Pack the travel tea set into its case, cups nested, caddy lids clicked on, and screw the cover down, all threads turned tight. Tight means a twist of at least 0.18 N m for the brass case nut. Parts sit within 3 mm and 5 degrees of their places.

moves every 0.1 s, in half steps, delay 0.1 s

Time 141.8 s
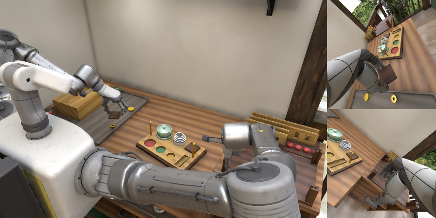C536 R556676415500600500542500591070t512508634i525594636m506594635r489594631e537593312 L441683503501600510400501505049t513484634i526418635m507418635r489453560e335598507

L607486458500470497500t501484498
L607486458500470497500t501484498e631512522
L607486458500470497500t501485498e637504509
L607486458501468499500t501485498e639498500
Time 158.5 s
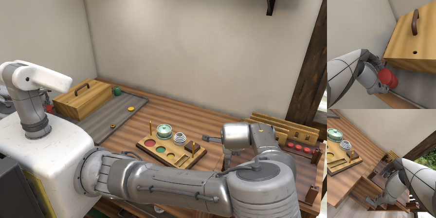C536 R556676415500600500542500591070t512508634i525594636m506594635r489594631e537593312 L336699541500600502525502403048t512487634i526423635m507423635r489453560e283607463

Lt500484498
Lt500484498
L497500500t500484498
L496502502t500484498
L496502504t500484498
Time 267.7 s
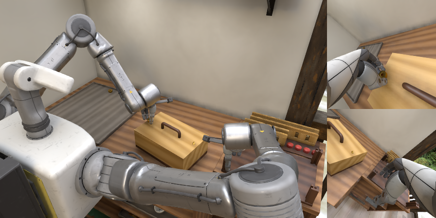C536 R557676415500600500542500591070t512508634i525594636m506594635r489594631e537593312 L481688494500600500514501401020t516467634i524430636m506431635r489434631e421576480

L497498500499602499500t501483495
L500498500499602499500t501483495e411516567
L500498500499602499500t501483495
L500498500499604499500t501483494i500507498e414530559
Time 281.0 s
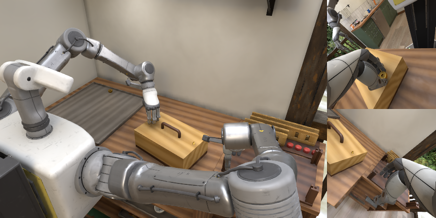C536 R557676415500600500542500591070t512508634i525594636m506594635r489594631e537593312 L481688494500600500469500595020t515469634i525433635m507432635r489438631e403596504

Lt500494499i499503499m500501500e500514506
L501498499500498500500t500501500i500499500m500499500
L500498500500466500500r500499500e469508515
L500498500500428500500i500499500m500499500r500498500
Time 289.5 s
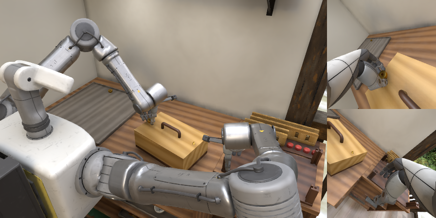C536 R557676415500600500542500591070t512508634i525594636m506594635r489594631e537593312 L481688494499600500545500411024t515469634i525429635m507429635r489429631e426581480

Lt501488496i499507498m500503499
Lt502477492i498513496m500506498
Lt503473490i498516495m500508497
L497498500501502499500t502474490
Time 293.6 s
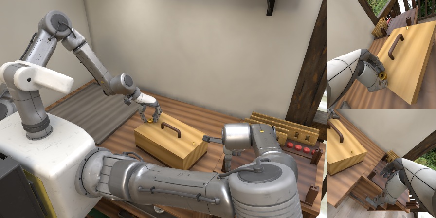C536 R557676414500600500542500591070t512508634i525594636m506594635r489594631e537593312 L481688494500600500403500476030t515473634i524427635m506427635r489426631e393577498

Lt500499500
Lt501496500i500503500m501503500r500504500
Lt501495500m500504500
L497498500500498500500t501495500i500504500r500504500
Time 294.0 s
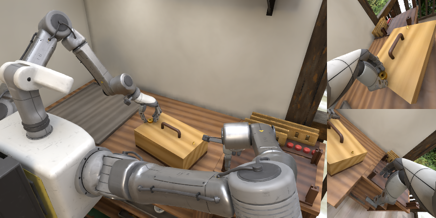C536 R557676415500600500542500591070t512508634i525594636m506594635r489594631e537593312 L481688494500600500403500476029t515472634i524427635m507427635r489427631e393577498

L497498500t500501500i500504500m500504500r500504500
Lt500501500i500504500m500499500r500504500
Lt501487497i500505499m500503499
Lt503471490i499513495m499507497
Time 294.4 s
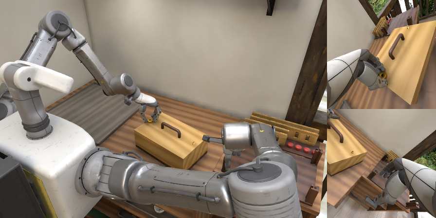C536 R557676415500600500542500591070t512508634i525594636m506594635r489594631e537593312 L481688494500600500403500475024t515470634i525431636m507429635r489433631e393577498

L496498499500502500500t504465486i498517493m499510496
L499498499500512500500t503472489i498515494m500508497
L500498500500524500500t503469487i497518493m500511496r500501500
L500498500500532500500t504465485i497520493m500512496
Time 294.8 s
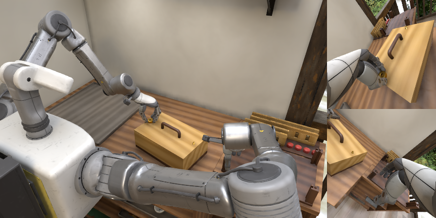C536 R557676415500600500542500591070t512508634i525594636m506594635r489594631e537593312 L481688494500600500402500481019t516466634i525432635m506430635r489434631e393577498

L500498503500536500500t504461482i497521492m500513495
L500498503500536500500t504462482
L500498503500536497500t504461482
L500498503500536497500t504461482
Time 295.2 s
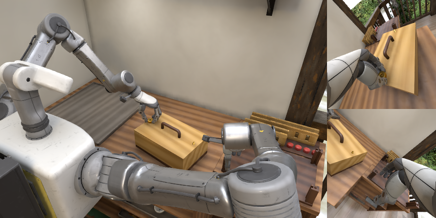C536 R557676415500600500542500591070t512508634i525594636m506594635r489594631e537593312 L481688494499600500400499505018t516466634i524433634m506431635r489435631e390581501

L501498501500534500500t504461481
L500498500500524500500t504461481
Lt504461481
Lt504461481
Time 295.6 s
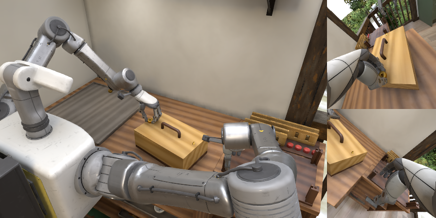C536 R557676415500600500542500591070t512508634i525594636m506594635r489594631e537593312 L481689494500600500403500524018t516466634i524433635m506431635r489435631e388585504

L500498500500502500500t503461481
Lt503462481
Lt503462481
L501498499500514500500t503462482
L501498499500526500500t503462482
L501498499500534500500t503461482
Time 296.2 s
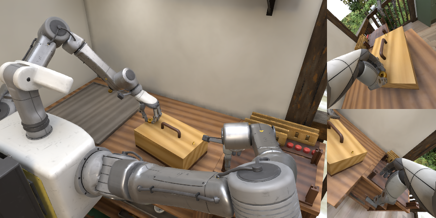C536 R557676415500600500542500591070t512508634i525594636m506594635r489594631e537593312 L481689494500600500404500527018t516466634i524433635m506431635r489435631e388586505

L501498499500536500500t503461482
L501498499500526500500t503461482
Lt503461482
Lt502461482
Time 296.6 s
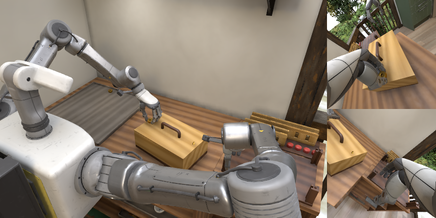C536 R557676415500600500542500591070t512508634i525594636m506594635r489594631e537593312 L481689494500600500411500546018t516466634i524433635m506431635r489435631e389589506

Lt502461482
L501498499500504500500t502461482
L501498499500514500500t502461482
L501498499500526500500t502461482
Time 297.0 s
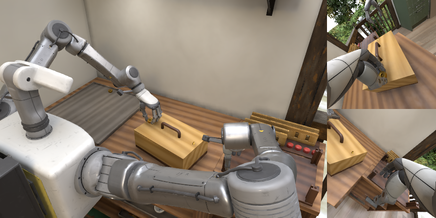C536 R557676415500600500542500591070t512508634i525594636m506594635r489594631e537593312 L481689494500600500413500549018t516466634i524433635m506431635r489435631e389589506

L501498499501534499500t502461482
L501498499499534499500t502461482
L501496499499524499500t502461482
L503498497500512500500t502461482
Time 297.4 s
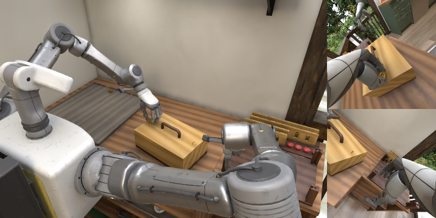C536 R557676415500600500542500591070t512508634i525594636m506594635r489594631e537593312 L480689494500600500425500566018t516466634i524433635m506431635r489435631e391592507

Lt502462482
Lt501461482
Lt501461482
L503498497500514500500t501461482
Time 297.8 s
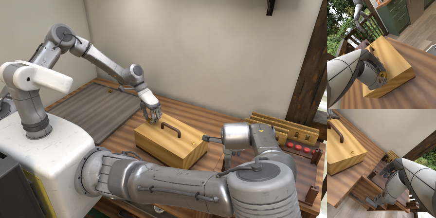C536 R557676415500600500542500591070t512508634i525594636m506594635r489594631e537593312 L481689494500600500426500568018t516466634i524433635m506431635r489435631e392593507

L501496496500528500500t501461482
L503498497500534500500t501461482
L503498497500536500500t501461482
L501496496501526499500t501461482
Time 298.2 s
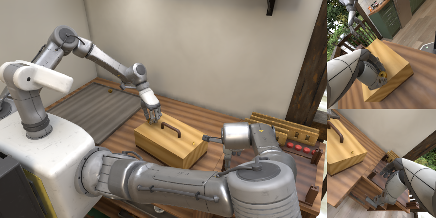C536 R557676415500600500542500591070t512508634i525594636m506594635r489594631e537593312 L481689494500600500439500579018t516466634i524432635m506432635r489435631e394595507

Lt501462482
Lt501461482
Lt500461482
L501498496500504500500t500461482
L501498496500514500500t500461482
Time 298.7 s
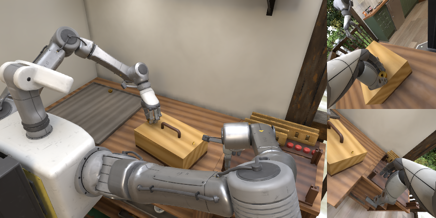C536 R557676415500600500542500591070t512508634i525594636m506594635r489594631e537593312 L481689494500600501445500583018t516466634i524432635m506432635r489435631e396596507

L501498496500528500500t500461482
L501498496499536499500t500461482
L501498496499538499500t500462482
L500498494500526500500t500461482
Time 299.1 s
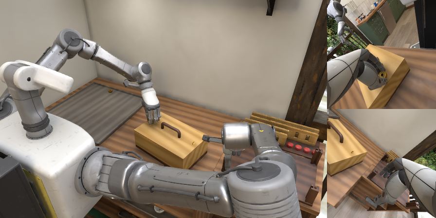C536 R557676415500600500542500591070t512508634i525594636m506594635r489594631e537593312 L481689495500600500460500592019t516466634i524432635m506432635r489435631e399598507

L500498494500514500500t500462482
Lt500461482i498523491
Lt499461482m501509496
Lt499467486i498520493m500507497
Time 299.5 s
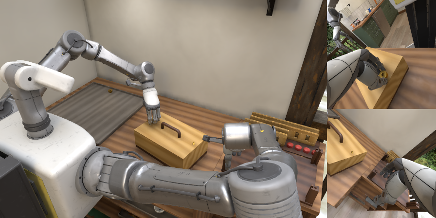C536 R557676415500600500542500591070t512508634i525594636m506594635r489594631e536593312 L481689495500600500468500595018t516467634i526431635m506433634r489435631e401600507

Lt499485496i498508498m500503499
L494498492500500500500t500501500i499500500m499500500
L496498493500468500500i499499500m500499500r500499500e483484500
L496498496500428500500t500499499r500498500
L494498497500404500500t500498499i500498500m500498500
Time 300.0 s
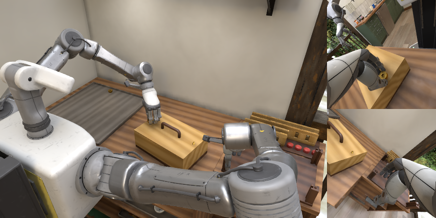C536 R557676415500600500542500591070t512508634i525594636m506594635r489594631e536593312 L481689494500600500454500589023t515471634i525431635m506432634r489434631e399598506

L496498496500396500500t500499499i500497500m500497500r500497500
L497498497499394499500t500503500i500495500m500495500r500494500
L499498499499396499500i500497500m500495500r500493500
L499498499501396499500i500499500
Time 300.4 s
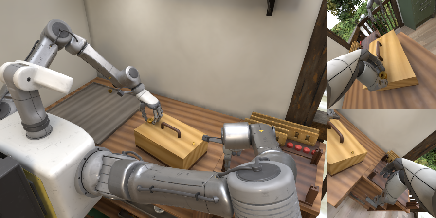C536 R557676415500600500542500591070t512508634i525594636m506594635r489594631e537593312 L481689494500600500406500534029t515472634i525427635m506428635r489429631e389588506

L497498500501398499500m501499501
L494498500501428499500
Lt500499500
hold
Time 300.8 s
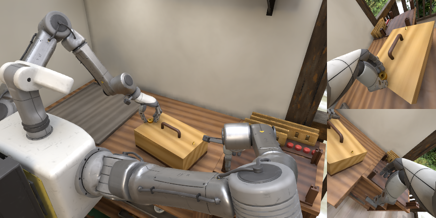C536 R557676414500600500542500591070t512508634i525594636m506594635r489594631e537593312 L481688494500600500403500476031t515473634i525426635m507426635r489426631e392578499

hold
Lm500502500
Lt501496500i500504500m500505500r500504500
Lm500506500
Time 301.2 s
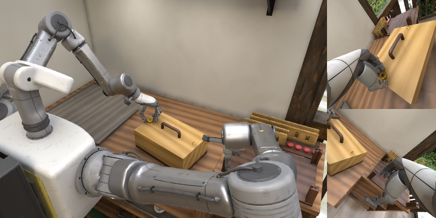C536 R557676415500600500542500591070t512508634i525594636m506594635r489594631e537593312 L481689494500600500403500476029t515472634i525426635m507427636r489426631e393578498

L499498499500498500500t501496500i500505500m500506500r500504500
L497498500t500501500i500505500m500501500r500504500
Li500505500r500504500
Lt501488497i499505498m500505498r500506500
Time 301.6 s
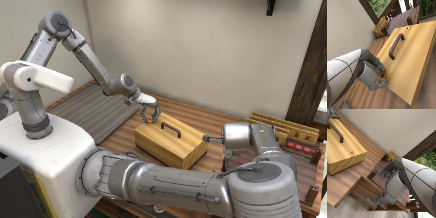C536 R557676415500600500542500591070t512508634i525594636m506594635r489594631e537593312 L481688494500600500403500475024t515471634i525431636m507431636r489431631e393578498

Lt503475492i498513495m499509496
L496498499500502500500t503470489i498516494m499511496
L499498499500512500500t503470489i498517494
L499498499500524500500t503468487i497519493m500512495
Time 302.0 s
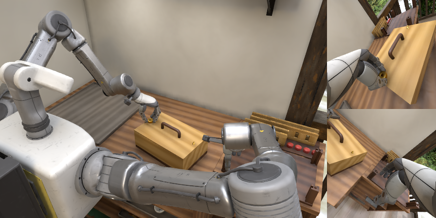C536 R557676415500600500542500591070t512508634i525594636m506594635r489594631e537593312 L481689494500600500403500477019t516467633i525432635m506432635r489436631e393578498

L499498499500532500500t504464484i497520492m500513495
L499498499500534500500t504464484
L499498499500534500500t504464484
L500498500500536500500t504463483i497522491m500513494
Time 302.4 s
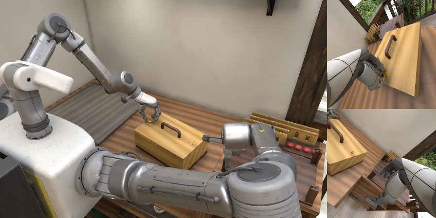C536 R557676415500600500542500591070t512508634i525594636m506594635r489594631e537593312 L481689494500600500400500498018t516467633i525433635m506432635r489436631e390581501

L499496499500536500500t504463483
L499498499499536499500t503463483
L499498499499526499500t503463483
Lt503463483
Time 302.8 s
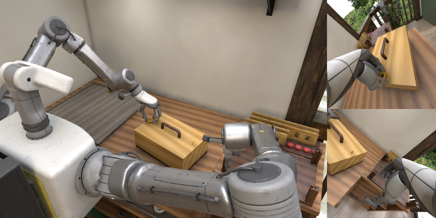C536 R557676415500600500542500591070t512508634i525594636m506594635r489594631e537593312 L481689494500600500402500522019t516467634i523432635m505432635r489436631e388584504

Lt503463483m501512495
Lt503463483i498524490
Lt502467486i499521492m500509496
L498498496500502500500t500486496i500509498m500504499
Lt500501500i500499500m499500500
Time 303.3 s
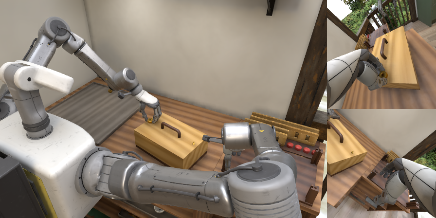C536 R557676415500600500542500591070t512508634i525594636m506594635r489594631e537593312 L481689495500600500403500524019t516467634i524431635m505433635r489436631e388585504

Lm500499500r500499500
L498498496500502500500i499499500r500498500
Lt500499500i500499500m501499500
L497498497t500500499i500498500m500498500r500497500
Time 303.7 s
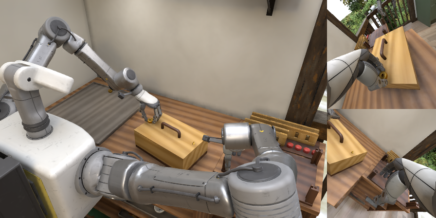C536 R557676415500600500542500591070t512508634i525594636m506594635r489594631e537593312 L481688494500600500403500525024t515470634i523430636m505432635r489435631e388585504

Lt499504499i500494499m500494499r500493500
L499496499500502500500t499508500i501491500m501490500r500489500
L499486499t498509500i501491500m501490500r500488500
L497474500500500500500t499505500i501495500r500491500
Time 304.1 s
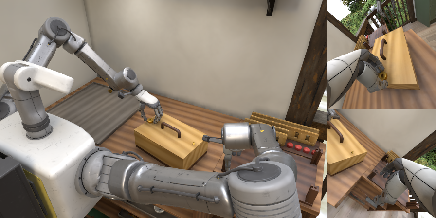C536 R557676415500600500542500591070t512508634i525594636m506594635r489594631e537593312 L481688494500600500404500526037t514476634i524422635m506424635r489426631e388585504

L492454506500496500500t500502500
L488438513500490500500
L477452530500480500500
L467482549500468500500
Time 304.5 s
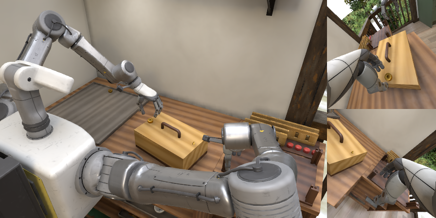C536 R557676415500600500542500591070t512508634i525594636m506594635r489594631e537593312 L480678496500600500402500522044t514479634i525419635m506419635r489419631e386578501

L462504560500462500500
L459510563500460500500
L459512560500460500500
L460512559500460500500
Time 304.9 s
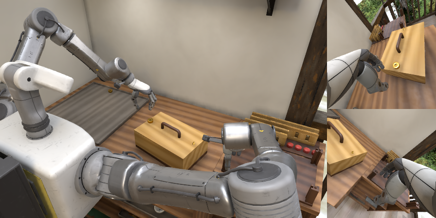C536 R557676415500600500542500591070t512508634i525594636m506594635r489594631e537593312 L472679509500600499400500494044t514480634i525419635m506419635r489419631e379575500

L462512560503460500500
L460512562503462500500
L459510560501462501500
L459510560500460500500
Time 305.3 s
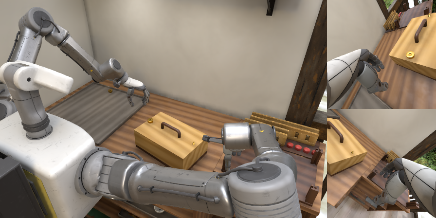C536 R557676415500600500542500591070t512508634i525594636m506594635r489594631e537593312 L465682522500600500406500466044t514480634i525419635m506419635r489419631e375575500

L459510560501460501500e487508507
L459512560501460501500
L459514560501460501500
L462512560503462500500e489518512
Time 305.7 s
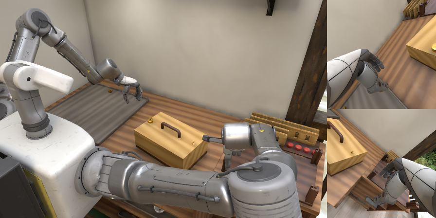C536 R557676415500600500542500591070t512508634i525594636m506594635r489594631e537593312 L456685535500600499420499441044t514479634i525419635m506419635r489419631e371576501

L462510560501462499500e482524516
L460510562501460499500e479530519
L460510562501460501500e481534520
L460512559501460501500e479540522
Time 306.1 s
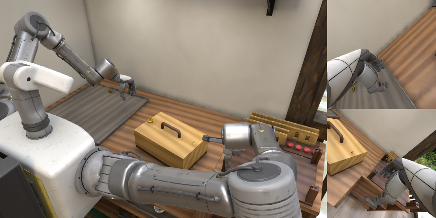C536 R557676415500600500542500591070t512508634i525594636m506594635r489594631e537593312 L449687548501600500440500420044t514479634i525419635m506419635r489419631e368580504

L460512559501462501500e479542522
L462510560503462500500e481546523
L462510560501460499500e481550523
L460510562501460499500e484552523
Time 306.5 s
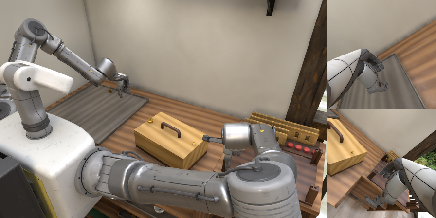C536 R557676415500600500542500591070t512508634i525594636m506594635r489594631e537593312 L441690560500600500465500406044t514479634i525419635m506419635r489419631e363588508

L460512562500460500500e488554522
L462512560501460501500e492554520
L460512559501460501500e503546517
L460510559500462500500e517530511
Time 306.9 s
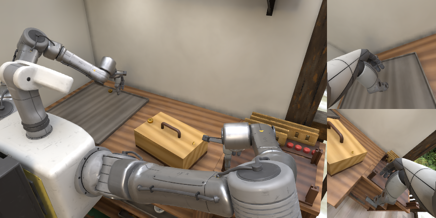C536 R557676415500600500542500591070t512508634i525594636m506594635r489594631e537593312 L433693574500600500493500400044t514479634i525419635m506419635r489419631e359599513

L462510560501462499500e527524509
L462512560503460500500e533524509
L462510560501460501500
L460512562501460501500
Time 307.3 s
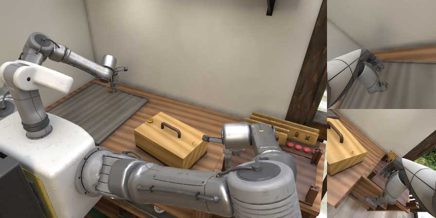C536 R557676415500600500542500591070t512508634i525594636m506594635r489594631e537593312 L425695586500600499522499402044t514479634i525419635m506419635r489419631e363604515

L462512560501462501500
L462512560501462501500
L460508562503460500500
L462510560503460500500
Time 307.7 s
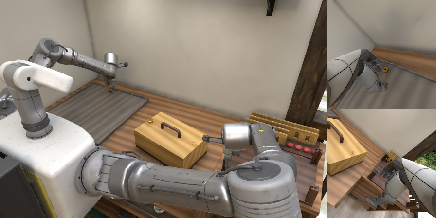C536 R557676415500600500542500591070t512508634i525594636m506594635r489594631e537593312 L417698600500600499549499413044t514479634i525419635m506419635r489419631e370611517

L466518553501466501500
L474526544501472501500
L482532527503482500500
L493532510e535540498
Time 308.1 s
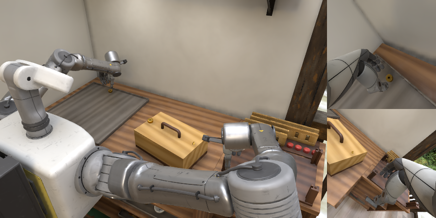C536 R557676415500600500542500591070t512508634i525594636m506594635r489594631e537593312 L411703610500600499568499427044t514479634i525419635m506419635r489419631e381624517

L497520500e520518497
Le511512500
hold
hold
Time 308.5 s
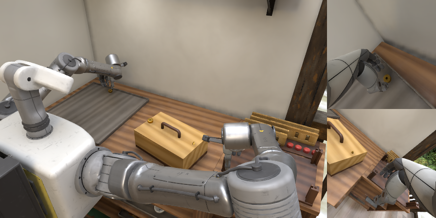C536 R557676415500600500542500591070t512508634i525594636m506594635r489594631e536593312 L410706611500600500569500427044t514479634i525419635m506419635r489419631e384628517

hold
hold
hold
L498498496
L498498496
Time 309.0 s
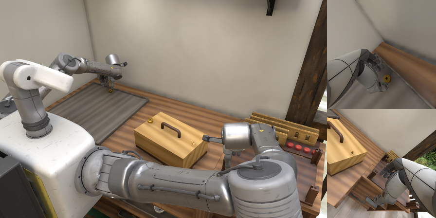C536 R557676415500600500542500591070t512508634i525594636m506594635r489594631e537592312 L411706611500600500569500427044t514479634i525419635m506419635r489419631e384628517

hold
hold
L496506499
L494514497
L494526497
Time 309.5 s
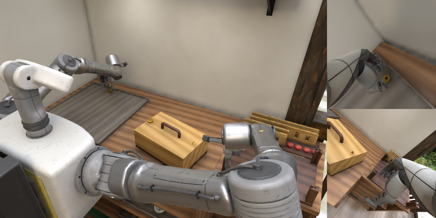C536 R557676415500600500542500591070t512508634i525594636m506594635r489594631e537592312 L410707611500600500569500427044t514479634i525419635m506419635r489419631e384629517

L497530497500500500500
L497528497
L497520497
L497510497
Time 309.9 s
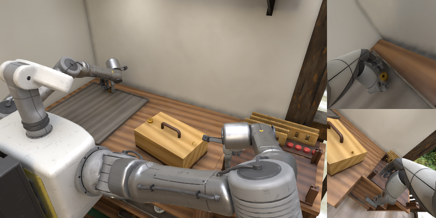C536 R557676415500600500542500591070t512508634i525594636m506594635r489594631e537592312 L410713611500600500569500427044t514479634i525419635m506419635r489419631e385633517

hold
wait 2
Lt501496500i500503500m500503500r500503500
Lt501495500i500504500m500505500r500505500
Li500504500
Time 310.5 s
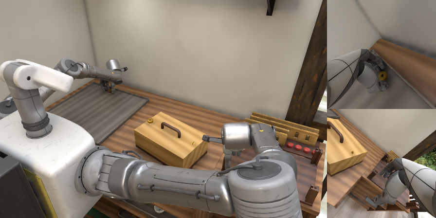C536 R557676415500600500542500591070t512508634i525594636m506594635r489594631e537592312 L410714611500600500569500427041t514478634i525421635m506421635r489421631e385634517

Lt500497500i500504500m500505500r500505500
Lt500497500i500504500m500505500r500504500
Li500504500m500505500r500504500
Lt500497500i500504500m500505500r500504500
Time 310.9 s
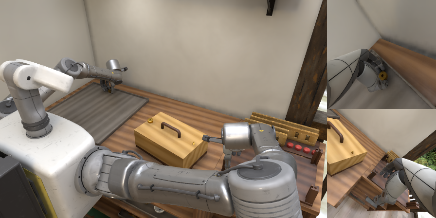C536 R557676415500600500542500591070t512508634i525594636m506594635r489594631e537592312 L410714611500600500569500427031t515473634i525426635m506428635r489427631e385634517

Lt500497500i500504500m500505500r500504500
Lt500497500i500504500m500505500r500504500
Lt501497500i500504500m500505500r500504500
Lt500501500i500504500m501500500r500504500
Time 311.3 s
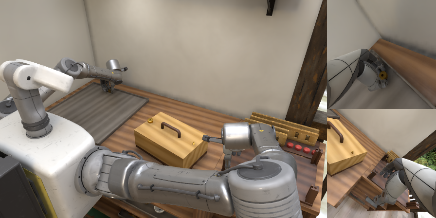C536 R557676415500600500542500591070t512508634i525594636m506594635r489594631e537592312 L410714611500600500569500427024t515471634i525431635m506433636r489432631e385634517

Li500504500r500504500
Lt501493499i500502499m500503499r500505500
Lt502479494i499508497m499507497
Lt502477494i499508497m499507498
